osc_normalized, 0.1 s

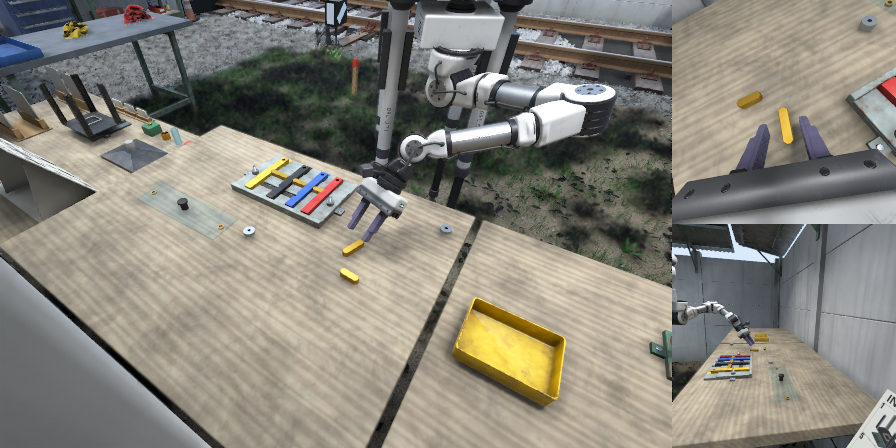R 665 -237 59, 43 -48 -76, -74 -67 1, 42. Base. Camera 1218 -251 615, -72 -6 -70, -8 100 0

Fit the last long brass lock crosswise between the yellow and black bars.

[0.000, 0.000, 0.000, 0.000, 0.000, 0.000, 0.23, 0.000, 0.000, 0.000]
